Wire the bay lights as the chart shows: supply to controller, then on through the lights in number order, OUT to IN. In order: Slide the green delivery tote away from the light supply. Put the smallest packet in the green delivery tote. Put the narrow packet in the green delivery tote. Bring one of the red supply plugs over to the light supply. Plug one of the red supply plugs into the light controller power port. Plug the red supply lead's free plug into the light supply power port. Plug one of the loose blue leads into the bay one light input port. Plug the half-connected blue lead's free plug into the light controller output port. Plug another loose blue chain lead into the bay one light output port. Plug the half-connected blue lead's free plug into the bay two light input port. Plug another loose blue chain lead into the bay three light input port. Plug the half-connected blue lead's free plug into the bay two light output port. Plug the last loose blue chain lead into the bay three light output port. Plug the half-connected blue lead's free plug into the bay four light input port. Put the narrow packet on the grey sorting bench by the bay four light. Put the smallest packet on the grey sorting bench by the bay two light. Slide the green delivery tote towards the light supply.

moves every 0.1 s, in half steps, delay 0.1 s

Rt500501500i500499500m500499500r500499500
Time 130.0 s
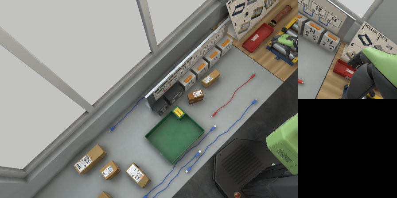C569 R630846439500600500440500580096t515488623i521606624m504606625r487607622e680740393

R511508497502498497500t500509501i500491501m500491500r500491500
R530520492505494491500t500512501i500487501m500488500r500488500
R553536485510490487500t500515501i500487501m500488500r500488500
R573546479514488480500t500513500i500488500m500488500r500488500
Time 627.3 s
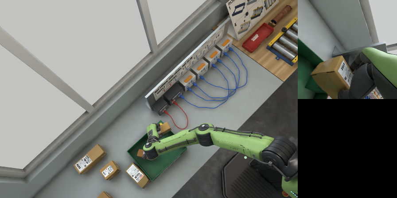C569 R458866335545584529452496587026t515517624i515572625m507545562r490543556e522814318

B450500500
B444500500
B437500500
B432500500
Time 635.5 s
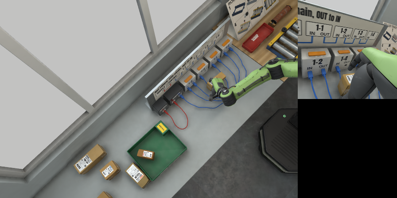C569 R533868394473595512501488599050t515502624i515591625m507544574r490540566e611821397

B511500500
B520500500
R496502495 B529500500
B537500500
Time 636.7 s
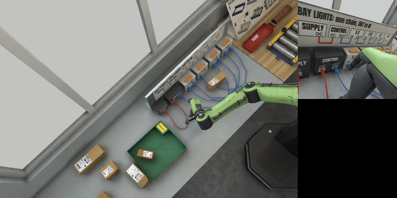C569 R495868359473595512501488599050t515502624i515591625m507544574r490540566e571821359

B575500499
B574500499
B574500500
B572500500
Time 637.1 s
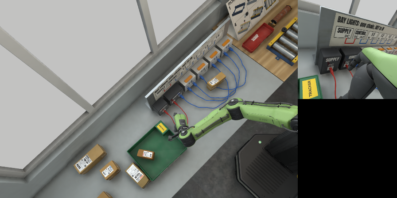C569 R473868338473595512501488599050t515502624i515591625m507544574r490540566e549821338

B568500499
B564500499
B559500499
B552500500
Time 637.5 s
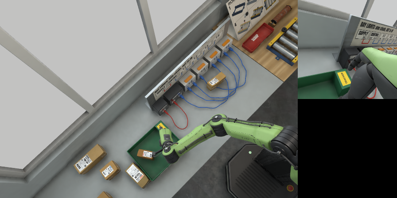C569 R452868320473595512502488599050t515502624i515591625m507544574r490540566e529821320

B545500500
B539500500
B531500499
B523500499
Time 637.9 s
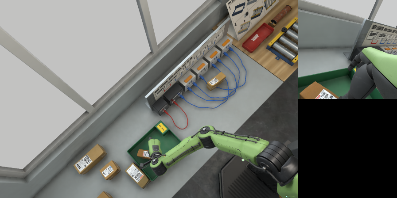C569 R439868307473595512502488599050t515502624i515591625m507544574r490540566e517821309

B515500500
hold
hold
hold
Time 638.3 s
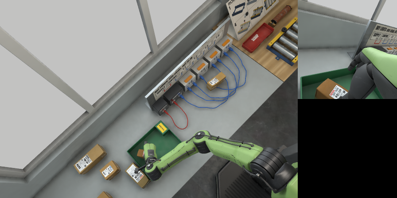C569 R435868304473595512502488599050t515502624i515591625m507544574r490540566e514821306

hold
hold
hold
R499508497498504503500
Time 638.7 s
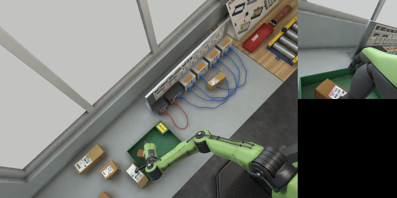C569 R436868304473595512502488599050t515502624i515591625m507544574r490540566e514821306

R500518496493510508500
R500530493490516513500
R499536490488518516500
R501536491489516514500
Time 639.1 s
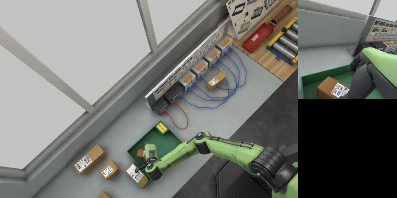C569 R435872303467594510510493599050t515502624i515591625m507544574r490540566e515823304

R500530493491514511500
R500526493491510507500
R500524493
R499522495496500500500
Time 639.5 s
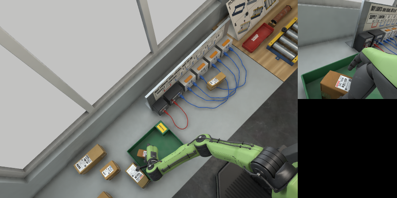C569 R435879301462592507519501598050t515502624i515591625m507544574r490540566e516825301

R499518495497500498500
R499510497
R499506497r500500501
hold
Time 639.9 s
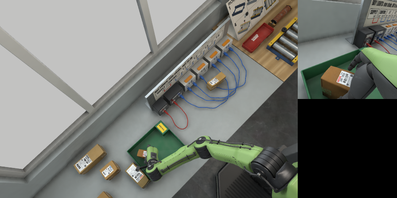C569 R435881301463593505519502598050t515502624i515591625m507544574r490540566e515825300

hold
R500506500t500504500i500497500
Rt500505500i500496500
Ri500496500
Rt500504500i500496500
